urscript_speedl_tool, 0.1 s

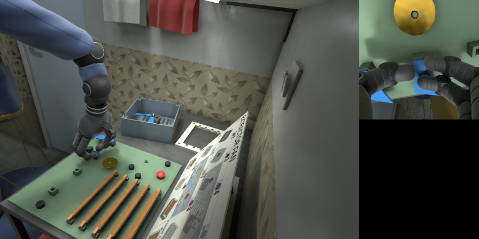R -252 490 557, -15 99 6, -60 -4 -80, 5, tips 0 -16 158, 15 15 161, -15 8 159. Base. Camera 521, 6 50 86, 99 -11 0

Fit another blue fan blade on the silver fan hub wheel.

speedl(in_tool([0.000, 0.000, 0.000, 0.00, 0.00, 0.00]), a=5)
rq_move(255)
set_thumb([0.000, 0.000, 0.000])
set_index([0.000, 0.000, 0.000])
set_middle([0.000, 0.000, 0.000])
set_base([0.000, 0.000, 0.00])
